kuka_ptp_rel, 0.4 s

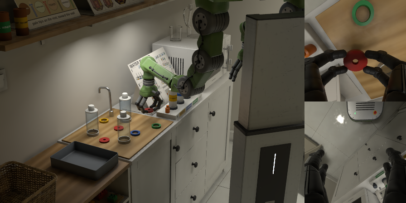R joints -13 -47 84 81 107 163 30, 366 -129 1031, 0 0 -100, 0 100 0, 126, tips 18 -74 147, 18 74 147, -18 74 147, -18 -74 147. L joints 23 2 20 79 136 125 40, 460 358 859, 1 0 -100, -30 95 0, 33, tips 18 25 130, 18 -24 130, -18 -23 130, -18 25 131. Torso joints 813. Base. Camera -1525 891 1749, 89 -25 -38, -27 -96 -1

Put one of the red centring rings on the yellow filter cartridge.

R: PTP_REL {A1 -0.05, A2 0.01, A3 0.02, A4 -0.04, A5 -0.03, A6 0.02, A7 0.02}
L: PTP_REL {A1 -7.57, A2 -0.80, A3 9.26, A4 0.75, A5 -11.80, A6 17.02, A7 -5.39}
L: GRIP(18.2)
L: SET_thumb({thumb_x 0.1, thumb_y -2.9, thumb_z -0.5})
L: SET_index({index_x 0.0, index_y 4.1, index_z -1.8})
L: SET_middle({middle_x 0.0, middle_y 2.8, middle_z -0.9})
L: SET_ring({ring_x 0.0, ring_y -3.7, ring_z -1.4})
